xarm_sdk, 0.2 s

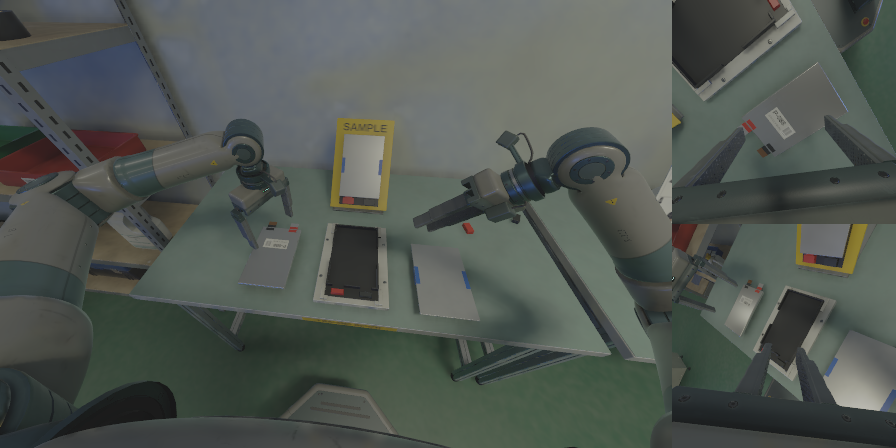R 501 -153 247, 15 61 -78, 33 -77 -54, 39. L 529 238 150, 4 1 -100, -89 46 -3, 128. Base. Camera 134 9 623, 67 8 -74, 12 -99 0
right.set_servo_cartesian([500.5, -153.0, 246.9, -145.3, -18.6, 10.6])
right.set_gripper_position(262)
left.set_servo_cartesian([529.1, 238.0, 150.0, -178.3, 1.8, -117.1])
left.set_gripper_position(850)
base.move(0.0, 0.0, 0.0)

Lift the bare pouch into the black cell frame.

right.set_servo_cartesian([505.4, -86.1, 212.2, -145.6, -13.0, 7.7])
left.set_servo_cartesian([522.4, 237.3, 122.0, -180.9, 4.3, -121.8])
